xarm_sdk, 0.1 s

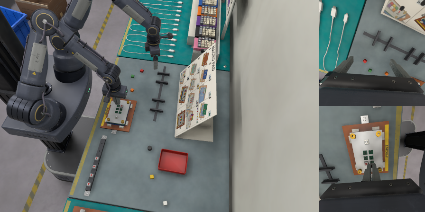R 338 27 870, 0 0 -100, -100 0 0, 3. L 477 299 927, 1 0 -100, 34 -94 1, 110. Base. Camera 636 -608 1912, -7 53 -85, 99 16 2
right.set_servo_cartesian([337.8, 26.8, 870.4, 180.0, -0.2, -90.1])
right.set_gripper_position(23)
left.set_servo_cartesian([477.3, 298.8, 926.9, 179.7, -0.2, 19.7])
left.set_gripper_position(847)
base.move(0.0, 0.0, 0.0)

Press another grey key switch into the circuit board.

right.set_servo_cartesian([338.3, 26.7, 864.8, 180.0, -0.1, -90.1])
right.set_gripper_position(0)
left.set_servo_cartesian([477.3, 298.9, 926.8, 179.8, -0.3, 19.7])
